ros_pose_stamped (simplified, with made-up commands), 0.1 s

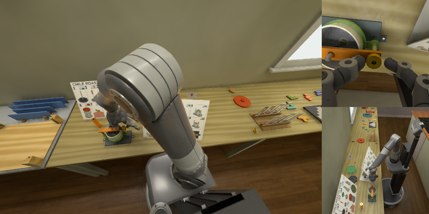R 416 282 178, 0 -1 -100, -11 -99 1, 32, tips 0 -30 176, 30 96 175, 0 25 178, -30 97 175. Base. Head -16 52. Camera 12 136 826, 60 -17 -78, -28 -96 0
pose: {position: {x: 0.4158, y: 0.2820, z: 0.1777}, orientation: {x: 0.998, y: -0.055, z: -0.001, w: 0.003}}
gripper: {position: 0.0317}
thumb: {thumb_x: 0.0000, thumb_y: -0.0296, thumb_z: 0.1756}
index: {index_x: 0.0303, index_y: 0.0963, index_z: 0.1753}
middle: {middle_x: 0.0000, middle_y: 0.0254, middle_z: 0.1776}
ring: {ring_x: -0.0303, ring_y: 0.0967, ring_z: 0.1752}
base: {forward: 0.0000, left: 0.0000, turn_left: 0.000}
head: {pan: -0.282, tilt: 0.900}

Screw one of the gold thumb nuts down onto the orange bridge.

pose: {position: {x: 0.4169, y: 0.2822, z: 0.1776}, orientation: {x: 0.986, y: 0.168, z: -0.003, w: 0.003}}
gripper: {position: 0.0340}
thumb: {thumb_x: 0.0000, thumb_y: -0.0297, thumb_z: 0.1755}
index: {index_x: 0.0303, index_y: 0.1135, index_z: 0.1654}
middle: {middle_x: 0.0000, middle_y: 0.0272, middle_z: 0.1776}
ring: {ring_x: -0.0303, ring_y: 0.1169, ring_z: 0.1633}
base: {forward: 0.0002, left: 0.0000, turn_left: 0.000}
head: {pan: -0.280, tilt: 0.899}
